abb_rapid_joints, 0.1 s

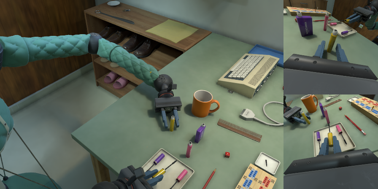R joints 34 49 -35 124 -132 49 16, 763 -160 53, 69 58 -42, 64 -77 0, 15. L joints 66 48 -75 96 -39 39 -72, 834 84 29, 12 -96 -26, -99 -12 0, 36. Torso joints 510. Camera 723 -579 759, -1 76 -65, 100 1 -1
T_ROB_R: MoveAbsJ [34.1,48.7,-35.3,124.2,-131.7,49.3,16.0], vmax, fine, tool0;
T_ROB_R: g_MoveTo 14.6;
T_ROB_L: MoveAbsJ [66.0,47.7,-74.5,96.0,-39.4,38.9,-72.3], vmax, fine, tool0;
T_ROB_L: g_MoveTo 35.7;
Set_torso [510.0];

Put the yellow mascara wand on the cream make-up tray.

T_ROB_R: MoveAbsJ [34.2,48.7,-35.3,124.2,-131.4,49.4,16.0], vmax, fine, tool0;
T_ROB_R: g_MoveTo 0.1;
T_ROB_L: MoveAbsJ [65.9,48.2,-74.3,96.1,-39.3,39.3,-72.4], vmax, fine, tool0;
